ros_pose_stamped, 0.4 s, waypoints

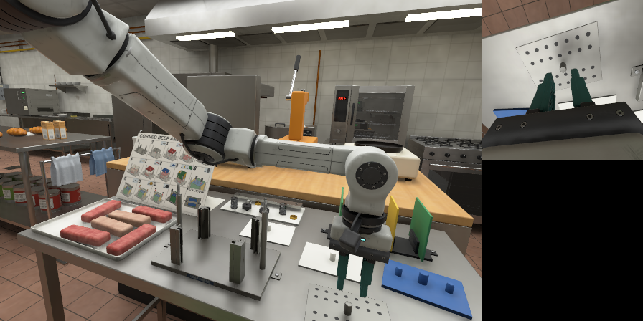R 622 -375 72, 0 0 -100, 0 100 0, 28. Base. Camera 159 -352 400, 88 41 -22, 43 -90 3
pose: {position: {x: 0.6220, y: -0.3751, z: 0.0722}, orientation: {x: 0.001, y: -1.000, z: -0.002, w: 0.001}}
gripper: {position: 0.0285}
base: {forward: 0.0000, left: 0.0000, turn_left: 0.000}

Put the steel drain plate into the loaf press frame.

pose: {position: {x: 0.6228, y: -0.3745, z: 0.0269}, orientation: {x: 0.001, y: -1.000, z: 0.000, w: -0.001}}
